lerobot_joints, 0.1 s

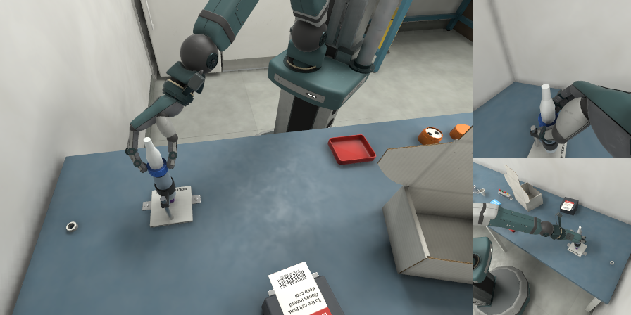R joints -2 25 98 5 58, 736 59 160, 42 52 -74, 76 -65 -2, 38, tips 15 20 125, 21 72 125, 4 73 125. Torso joints 487. Base. Camera 865 390 576, -47 -41 -78, -66 75 0
{"j1.pos": -1.9, "j2.pos": 24.5, "j3.pos": 97.6, "j4.pos": 5.1, "j5.pos": 57.5, "grip.pos": 39, "thumb_x.pos": 15.2, "thumb_y.pos": 19.8, "thumb_z.pos": 124.6, "index_x.pos": 21.4, "index_y.pos": 72.1, "index_z.pos": 125.2, "middle_x.pos": 4.1, "middle_y.pos": 72.6, "middle_z.pos": 125.0, "t1.pos": 487.2, "forward.pos": 0.0, "left.pos": 0.0, "turn_left.pos": 0.0}

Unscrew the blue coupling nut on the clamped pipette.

{"j1.pos": -1.7, "j2.pos": 24.1, "j3.pos": 100.3, "j4.pos": -0.1, "j5.pos": 61.8, "grip.pos": 33, "thumb_x.pos": 15.7, "thumb_y.pos": 27.7, "thumb_z.pos": 123.0, "index_x.pos": 20.9, "index_y.pos": 68.2, "index_z.pos": 124.2, "middle_x.pos": 4.0, "middle_y.pos": 72.0, "middle_z.pos": 125.0, "t1.pos": 487.2, "forward.pos": 0.1, "left.pos": 0.0, "turn_left.pos": 0.0}
